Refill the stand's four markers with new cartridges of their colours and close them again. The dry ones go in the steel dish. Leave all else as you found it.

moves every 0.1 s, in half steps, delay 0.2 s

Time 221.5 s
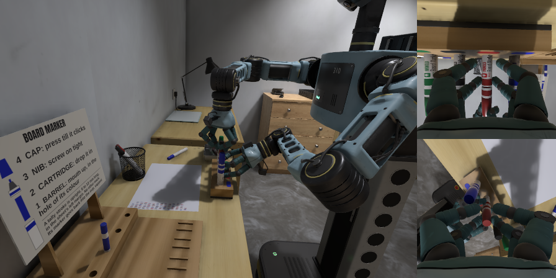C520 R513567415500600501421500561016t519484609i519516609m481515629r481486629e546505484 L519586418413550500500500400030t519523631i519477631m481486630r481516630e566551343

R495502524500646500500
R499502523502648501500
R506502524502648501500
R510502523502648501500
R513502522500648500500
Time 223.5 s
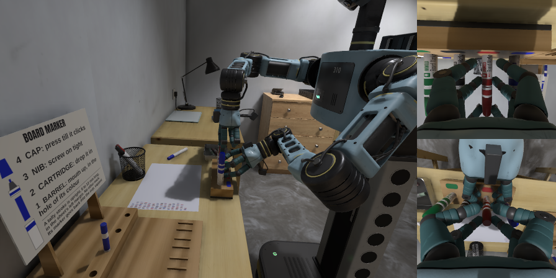C520 R521567419500600500504500400016t519484609i519516609m481515629r481486629e546501491 L519586418413550500500500400030t519523631i519477631m481486630r481516630e566551343

hold
hold
Rm500509499r500491499
Rm500508499r500493498
hold
Rm500507500r500492500
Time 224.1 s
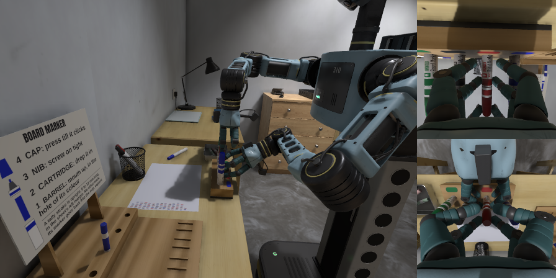C520 R521567419500600500498500400016t519484609i519516609m481516629r481486628e546501490 L519586418413550500500500400030t519523631i519477631m481486630r481516630e566551343

Rm500502502r500496503
Rr500499503
R502498501m500499502
Rr500501502
Rm500499501
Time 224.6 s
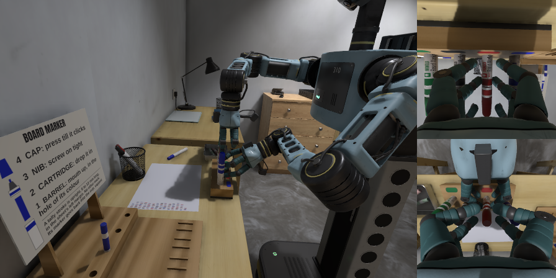C520 R521568419500600500499500400016t519484609i519516609m481524630r481477629e546501490 L520586418413550500500500400030t519523631i519477631m481486630r481516630e566551343

hold
hold
R501498507500454500500
R500496515500408500500
R498496521500370500500
R494494521500358500500
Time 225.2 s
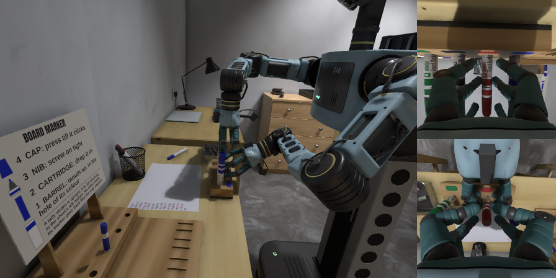C520 R521568419500600500510500400016t519484609i519516609m481523631r481477631e546501490 L519586418413550500500500400030t519523631i519477631m481486630r481516630e566551343

R488496519499354502500
R485496516499354502500
R483496510499354502500
R480498507499354502500
R480498503501354503500
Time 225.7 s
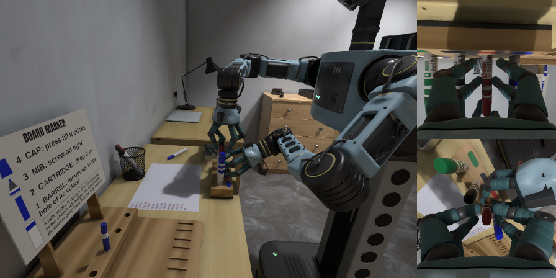C520 R518567423500600500589500454016t519484609i519516609m481523631r481477631e546502494 L519586418413550500500500400030t519523631i519477631m481486630r481516630e566551343

R479500498501354503500
R481498493501354503500
R481498488500354500500
R485498483500354500500
R488498482499354502500
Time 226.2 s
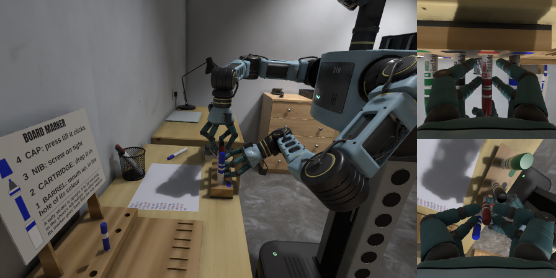C520 R514567422500600500579500561016t519484609i519516609m481523631r481477631e546504491 L519586418413550500500500400030t519523631i519477631m481486630r481516630e566551343

R494500478499354502500
R498500478499354502500
R503500477499354502500
R506498479499354502500
R512498481497354501500
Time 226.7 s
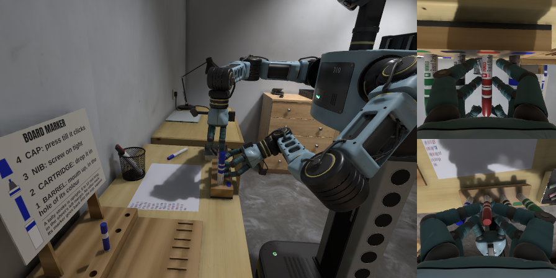C520 R512567419500600500499500600016t519484609i519516609m481523631r481477631e546505487 L519586418413550500500500400030t519523631i519477631m481486630r481516630e566551343

R516498483500354500500
R520500487500354500500
R522500489500352500500
R525498493498352499500
R525498497498354499500
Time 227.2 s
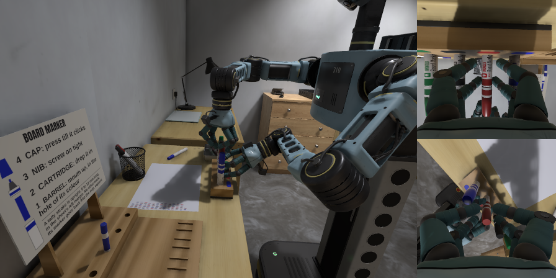C520 R515567415500600500409500541016t519484609i519516609m481523631r481477631e546506484 L519586418413550500500500400030t519523631i519477631m481486630r481516630e566551343

R526498504500354500500
R525500508500354500500
R523500513500354500500
R519500516500362500500
R514498514500400500500
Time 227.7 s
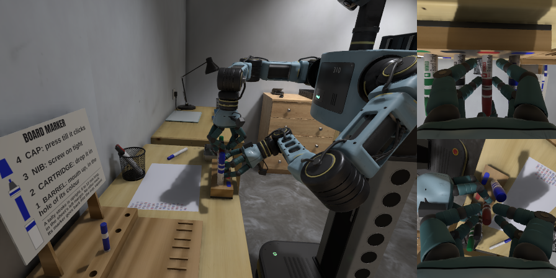C520 R519567415500600500419500442016t519484609i519516609m481523631r481477631e546506487 L519586418413550500500500400030t519523631i519477631m481486630r481516630e566551343

hold
hold
R502500501
hold
R502500501500500500500
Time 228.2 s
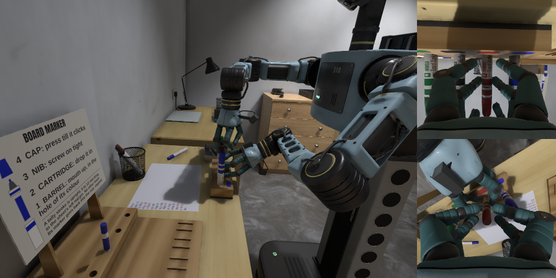C520 R521567416500600500451500413016t519484609i519516609m481523631r481477631e546506489 L519586418413550500500500400030t519523631i519477631m481486630r481516630e566551343

hold
Rm500491500r500510500
Rm500484495r500516495
Rm500484495r500516495
Rm500484494r500516494
Rm500485493r500515493
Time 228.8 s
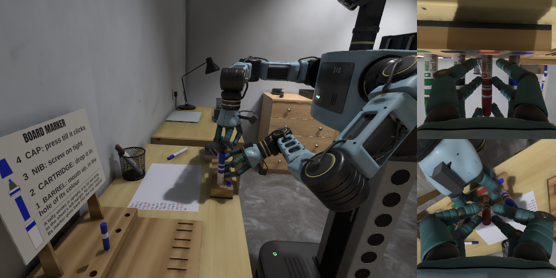C520 R521567416500600500451500413016t519484609i519516609m481515630r481486630e546506489 L519586418413550500500500400030t519523631i519477631m481486630r481516630e566551343

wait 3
Rm500485494
hold
hold
R498498495500546500500
R492498488500592500500
R486498486500630500500
R481498488500642500500
R480498492499644502500
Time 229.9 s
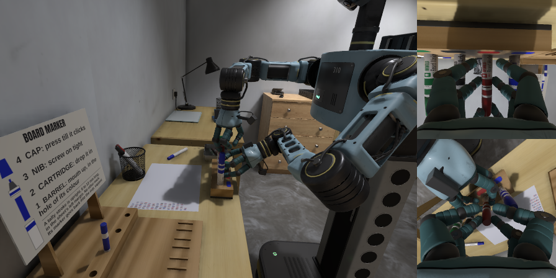C520 R520567415500600500428500430016t519484609i519516609m481515630r481486630e546506487 L519586418413550500500500400030t519523631i519477631m481486630r481516630e566551343

R480498496499644502500
R480498503499646502500e499494493
R480498507499646502500e501492496
R480498512500646500500
R483498515500646500500
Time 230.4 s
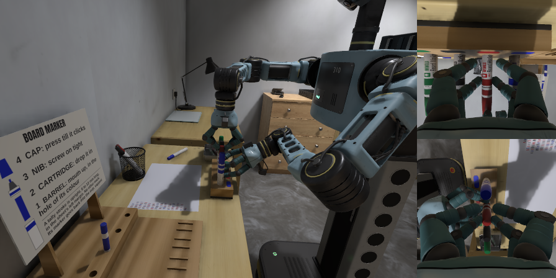C520 R516567414500600500401500514016t519484609i519516609m481515630r481486630e546506484 L519586418413550500500500400030t519523631i519477631m481486630r481516630e566551343

R486498518500646500500
R491498522499646502500
R495498524499646502500
R500498526500646500500
R505498526500646500500
